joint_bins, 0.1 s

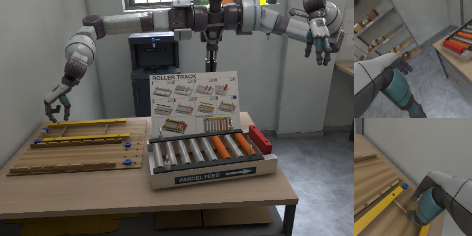R joints 120 94 -118 97 49 -69 91, 521 -808 954, 0 1 -100, 26 -96 -1, 16, tips 21 33 153, 23 83 155, 9 54 93. L joints 37 69 5 135 66 -94 40, 524 378 1179, 0 0 -100, -100 0 0, 119, tips 21 14 152, 30 -130 154, 6 -130 154. Torso joints 511. Base. Camera 1812 -271 1512, -91 1 -42, 4 100 -5

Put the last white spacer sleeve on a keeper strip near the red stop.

125 126 129 117 131 128 134 33 128 128 128 128 128 128 128 128 128 128 128 128 128 128 128 128 255 128 128 128 128 128 128 128 128 128 128 128 128 128
